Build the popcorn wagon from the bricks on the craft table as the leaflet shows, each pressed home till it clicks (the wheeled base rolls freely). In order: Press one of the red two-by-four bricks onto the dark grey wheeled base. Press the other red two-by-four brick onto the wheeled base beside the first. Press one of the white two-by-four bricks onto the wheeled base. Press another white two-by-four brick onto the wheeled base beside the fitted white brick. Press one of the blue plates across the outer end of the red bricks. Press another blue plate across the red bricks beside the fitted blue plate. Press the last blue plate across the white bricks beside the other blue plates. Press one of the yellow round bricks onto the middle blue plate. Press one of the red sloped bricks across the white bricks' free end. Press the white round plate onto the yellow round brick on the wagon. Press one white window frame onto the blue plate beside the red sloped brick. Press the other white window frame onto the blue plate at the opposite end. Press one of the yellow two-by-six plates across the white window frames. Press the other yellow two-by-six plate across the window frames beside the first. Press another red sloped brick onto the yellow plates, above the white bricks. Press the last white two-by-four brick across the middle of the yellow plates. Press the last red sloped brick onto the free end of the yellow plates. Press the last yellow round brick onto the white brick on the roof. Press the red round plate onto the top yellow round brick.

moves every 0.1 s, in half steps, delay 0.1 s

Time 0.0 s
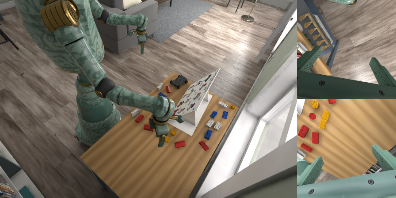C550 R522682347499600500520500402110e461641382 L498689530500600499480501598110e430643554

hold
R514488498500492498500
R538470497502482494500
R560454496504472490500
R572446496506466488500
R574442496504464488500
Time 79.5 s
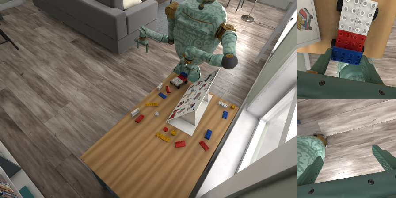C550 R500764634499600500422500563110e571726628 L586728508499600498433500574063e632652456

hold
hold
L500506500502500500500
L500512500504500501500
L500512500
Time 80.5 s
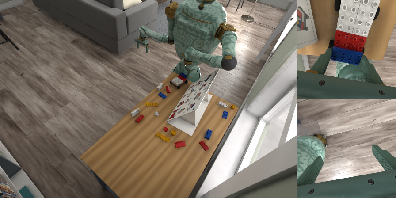C550 R500764634499600500422500563110e571726628 L585731508499600500433499574063e632655456

hold
L502502498
hold
L502506500
L502512500500500500500
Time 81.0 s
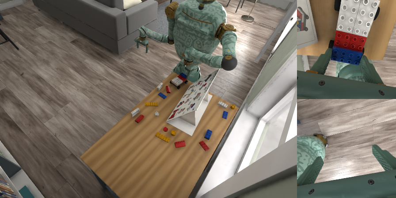C550 R500764634499600500422500563110e571726628 L585731508498600500433499574063e632655456

L502518500
L502520500
L502520500
L502518500
hold
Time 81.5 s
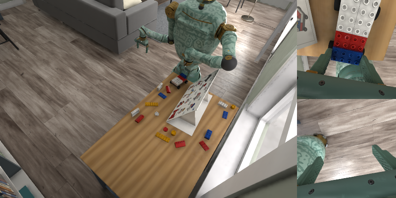C550 R501764634499600500422500563110e571726628 L585732508498600500433499574063e632655456

hold
L502512500
L502506500
L500502500
L500500500502500500510
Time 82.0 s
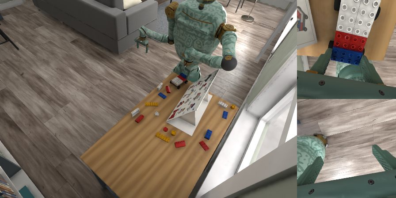C550 R500764634499600500422500563110e571726628 L585732508498600500433499574063e632656456

L502498500502500500509
hold
hold
L500496502
L500474502
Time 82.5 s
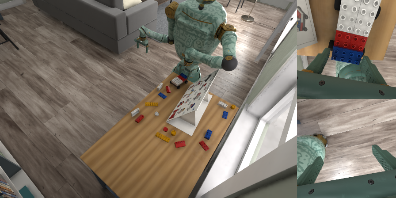C550 R500764634499600500422500563110e571726628 L586732508498600501433498574072e633656456

L500444500
L498412498
L498388500
L498374500e513418504
L498370500
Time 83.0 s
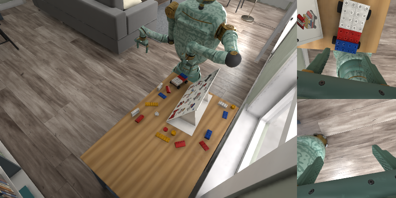C550 R500764634499600500422500563110e571726628 L586718508497600501433498574072e635645455

L498368500
L500368498
L505370495500500498500
L514376486
L544408465
